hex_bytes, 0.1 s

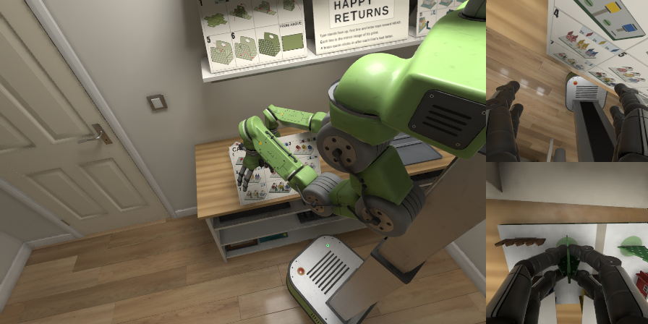R 74 874 889, -3 100 -1, -97 -3 -25, 0, tips 18 -5 146, 18 8 146, -18 4 146, -18 -6 146. L -15 714 582, 0 100 0, 80 0 60, 126, tips 18 74 147, 18 -74 147, -18 -74 147, -18 74 147. Base. Camera 932, -7 73 68, 100 10 0

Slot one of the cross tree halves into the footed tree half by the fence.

80C800817800800800FFF800800800800800800800800800800800800800800800800800800000800800800800800800800800800800800800800800800
